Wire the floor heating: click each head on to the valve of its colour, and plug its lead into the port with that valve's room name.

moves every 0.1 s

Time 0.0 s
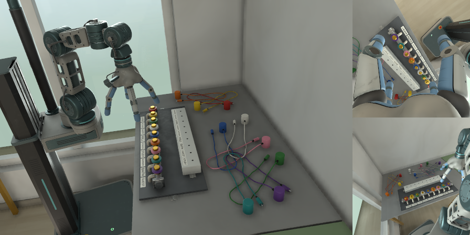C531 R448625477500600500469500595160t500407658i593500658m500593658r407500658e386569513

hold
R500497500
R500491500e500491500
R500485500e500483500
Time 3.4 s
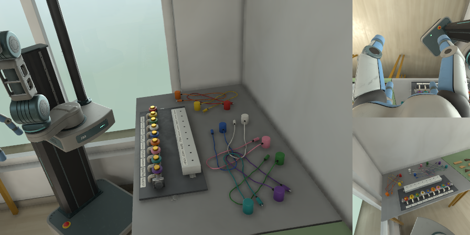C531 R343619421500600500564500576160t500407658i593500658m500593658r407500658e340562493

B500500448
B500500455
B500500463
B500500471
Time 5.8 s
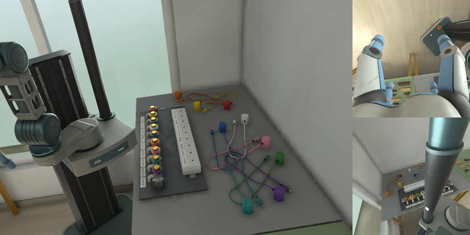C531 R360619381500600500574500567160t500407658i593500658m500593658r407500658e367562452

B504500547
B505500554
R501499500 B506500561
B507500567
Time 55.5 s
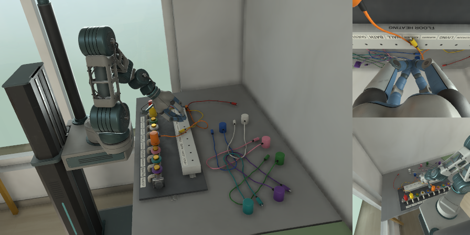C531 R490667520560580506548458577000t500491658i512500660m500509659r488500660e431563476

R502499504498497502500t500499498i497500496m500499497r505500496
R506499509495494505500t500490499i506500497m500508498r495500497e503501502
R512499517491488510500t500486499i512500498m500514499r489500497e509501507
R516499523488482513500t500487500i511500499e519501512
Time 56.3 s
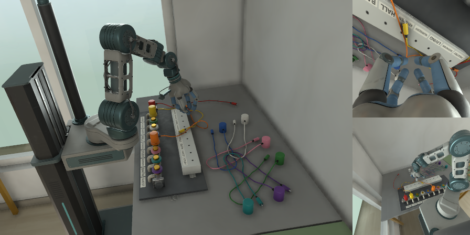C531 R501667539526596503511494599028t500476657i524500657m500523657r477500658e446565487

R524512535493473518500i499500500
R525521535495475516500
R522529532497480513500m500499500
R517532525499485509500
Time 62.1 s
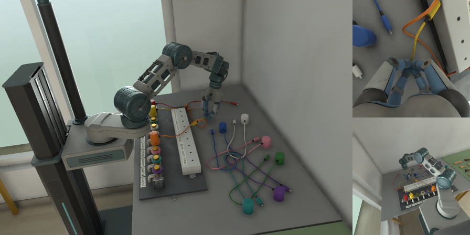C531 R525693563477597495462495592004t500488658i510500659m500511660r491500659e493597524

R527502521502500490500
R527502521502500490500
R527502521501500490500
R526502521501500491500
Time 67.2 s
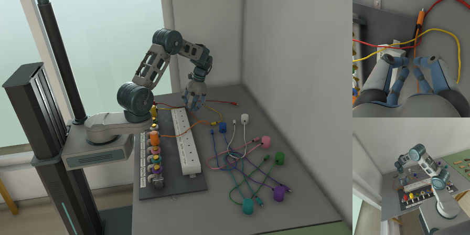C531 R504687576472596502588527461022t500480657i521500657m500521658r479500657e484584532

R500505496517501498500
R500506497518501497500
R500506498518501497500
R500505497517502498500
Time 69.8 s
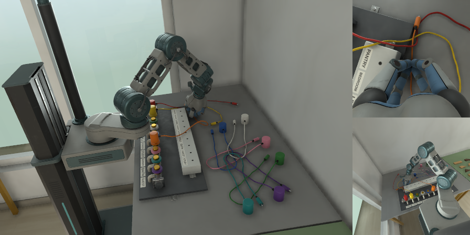C531 R505696574478588542589536471004t500490660i512500660m500514658r488500660e488585515

R506497484i490500498
R507496482t500507496i491500495m500494497r509500496
R507495481499500500500t500511494i486500492m500488495r515500493
R507495480497500499500t500515492i481500489m500483492r520500490
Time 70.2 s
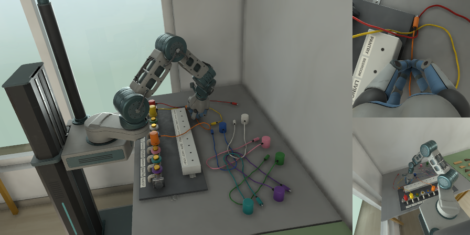C531 R508694567478589541589535471003t500491660i511500660m500513658r488500659e488584510

R509496479495500498500i480500488m500483491r520500489
R509497479494500497500t500515492m500483491r520500489
R508497479493500497500i479500489m500483491r520500489
R508497478493500497500i479500488
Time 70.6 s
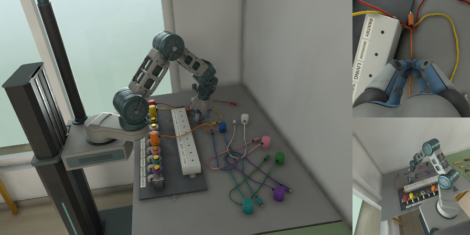C531 R512693558482593533590529468002t500492660i510500660m500512658r489500659e486581507

R508497478493500497500t500516491m500482490r521500488
R508498478493500497500
R508498480494500497500
R506498485495500497500
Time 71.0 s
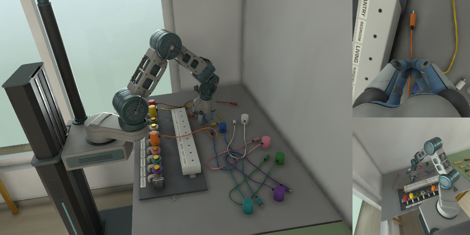C531 R515692548486596525591522465002t500492660i510500660m500512658r489500659e484579504

R504498491
R501499496498500499500
hold
hold
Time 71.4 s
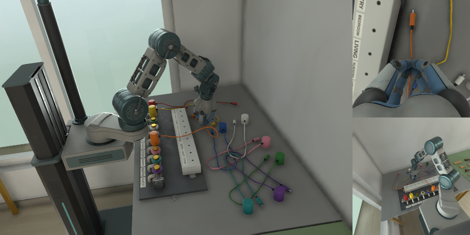C531 R516692547488597523592520465002t500492660i510500660m500512658r489500659e483578504

hold
hold
R502502499502500501500
R504505497504500502500
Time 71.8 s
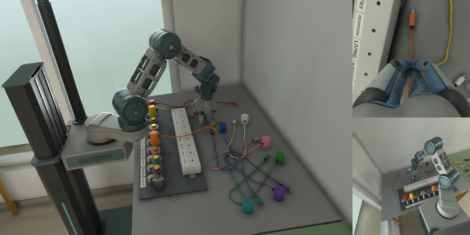C531 R516692547487596524591521465002t500492660i510500660m500512658r489500659e483578503

R506508494505500503500
R507508493506500503500
R506507494506500503500
R505506496505500502500
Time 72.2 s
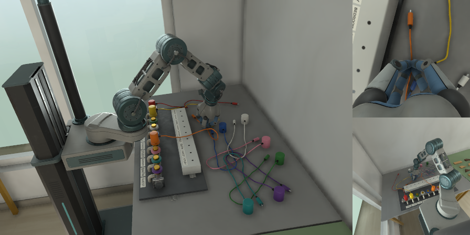C531 R519695544483593532590528467002t500492660i510500660m500512658r489500659e488582500

R503503498503500501500
hold
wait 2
Rt500512492i483500489m500486491r517500490
Rt500498496i498500494m500499496r502500495
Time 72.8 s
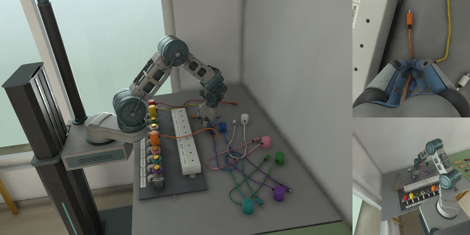C531 R519696544482593533590529468002t500492660i510500660m500512658r489500659e490583499

Rt500486497i516500497m500515499r485500498
Rt500480500i522500499m500520500r479500499
Rt500480500i520500500m500521501r478500499
Rr488500500
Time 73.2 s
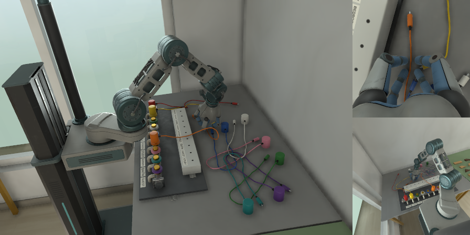C531 R519696544482593533590529468035t500473658i528500657m500526656r473500657e490583499

Rt500495500i504500500m500511501r492500500
Rm500509502r495500501
Rm500509502
hold
R500500499m500508503
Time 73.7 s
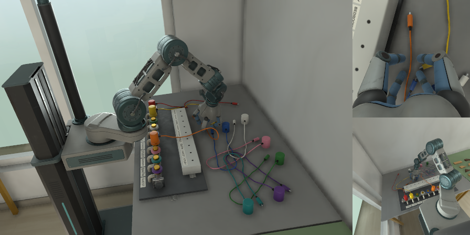C531 R519695544482593533590529468045t500468658i532500657m500532656r467500657e490583499

R500497499m500508503
R500491501r498500501
R499485503501500500500m500505502r502500501
R496484509502500501500m500497500r503500500
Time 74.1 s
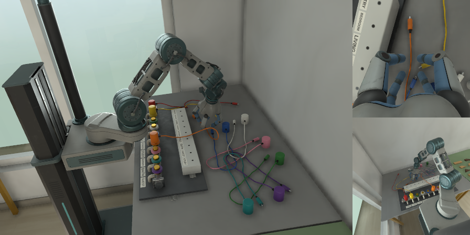C531 R519691545482592534590529468052t500468658i532500657m500539659r465500658e488581498

R492488516504501501500m500494499
R490492522506501501500
R488493526507501501500e497501503
R488494526507501502500
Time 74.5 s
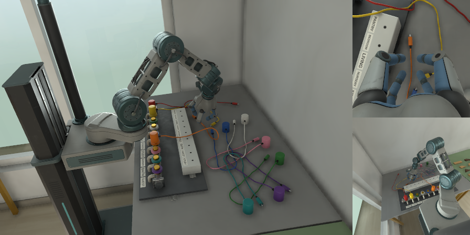C531 R514687555481589542589533469047t500468658i532500657m500533658r467500658e486580499

R488495526507502502500
R490495523507501501500
R492496517505501501500
R496498509
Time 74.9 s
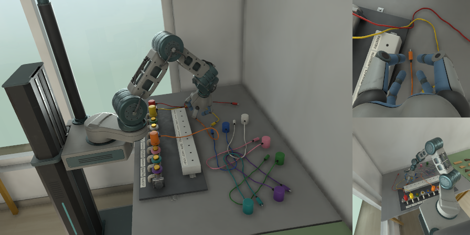C531 R510685563480585549588538470046t500468658i532500657m500533658r467500658e485580502

R498499504501500500500
hold
hold
R501500500
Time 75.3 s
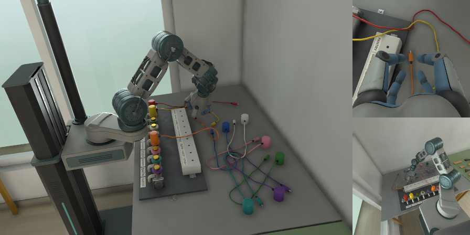C531 R510685564480585549588538471046t500468658i532500657m500533658r467500658e485580502

R501504500500499500500t500505500i495500500m500494500r505500500
R500510500500498500500
R500517500500497500500t500504498i495500498m500494498r506500498
R500523501500496500500t500513495i481500492m500481492r519500492
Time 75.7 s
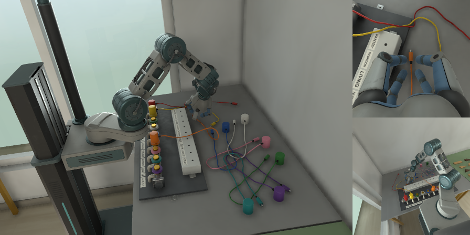C531 R510690564478585548589538474035t500473657i527500656m500527657r473500657e488582503

R500522500t500500501i499500500m500499500r501500500
R501515500500499500500t500497502m500504502
R500507499
hold
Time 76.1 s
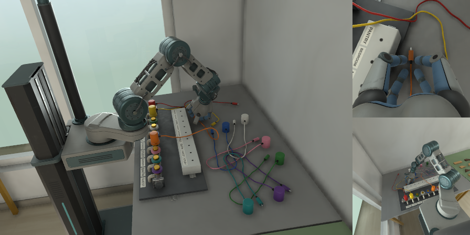C531 R510696564478585548589538476032t500473658i526500657m500524656r476500656e491586505

R500502500i502500501r496500502
Rm500505502r495500502
Rm500506502
Rt500506500i495500500m500499502r501500502
R500504500i495500500
Rt500506500i495500500m500498501r502500501
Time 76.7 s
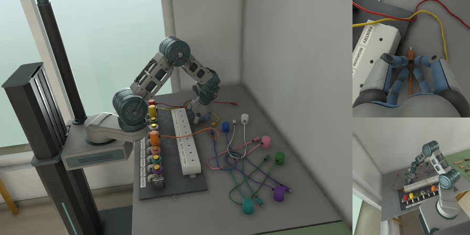C531 R510696564478585548589537475024t500478658i523500657m500521657r479500656e491586505

Rt500506500i495500500m500497501r503500501
Rt500506500i495500500m500497501r503500501
R499503500t500506500i495500500m500497501
Rt500506500i495500500m500497501r503500501
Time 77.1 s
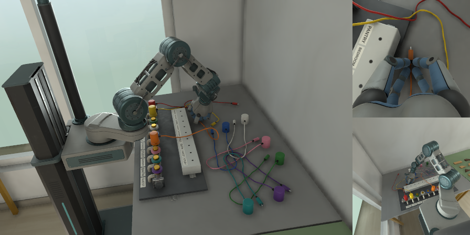C531 R510696564478585548589537475012t500485658i518500657m500516657r484500656e491587505

Rt500506500i495500500m500497501r503500501
Rt500506500i495500500m500497501r503500501
Rt500506500i495500500m500496501r503500501
Rt500506499i495500500m500496500r504500500
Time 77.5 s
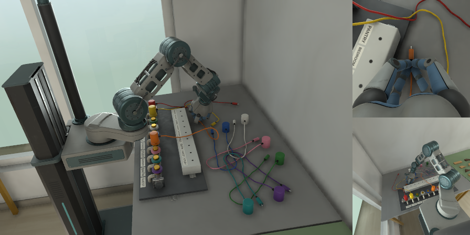C531 R510696564478585548589537475003t500490659i513500658m500512658r487500658e491587505

Rt500507499i494500500m500495500r505500500
R499501501t500508498i493500499m500494499r506500499
R499500501i492500498m500493499r506500499
R499495501i490500498m500497499r508500499
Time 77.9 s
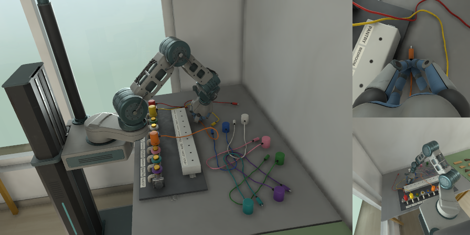C531 R510696564478585548589538475001t500492660i512500660m500512660r487500659e491586505

R499486501t500507497r509500498
R499473499i490500497r510500498
R499460497i491500495m500492496r508500496
R499450492500498498500t500511494i486500492m500487494r513500493
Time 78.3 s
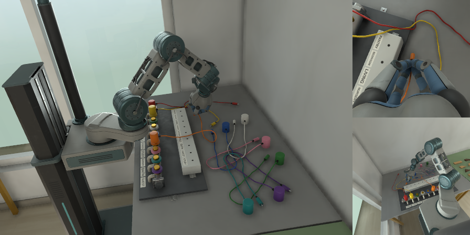C531 R510683563478585548590537475002t500491661i511500661m500512660r488500661e486580502

R498444485499496496500t500513494i484500492m500486494r515500492
R495442476499495494500i484500492m500486493
R494444468498493492500t500512494
R492450462497490490500
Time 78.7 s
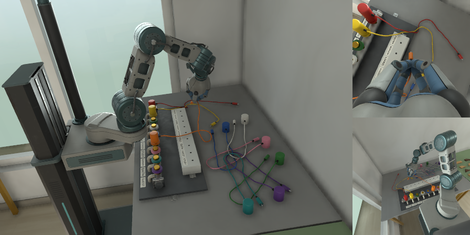C531 R508659552484588545595527483000t500492661i511500661m500511659r488500660e471569492

R491459456496488488500
R490471450495484484500e454489468
R488484443493480480500
R487493438490478479500
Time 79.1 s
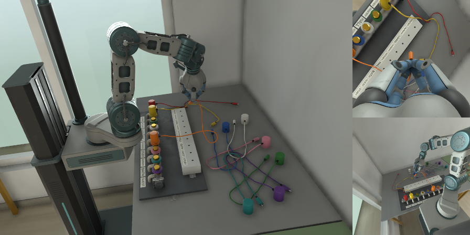C531 R505649529498593536600500505000t500492660i511500661m500511659r488500660e451563478

R487497437488476478500
R487499436486475478500
R486500435485475479500
R487501435483475481500
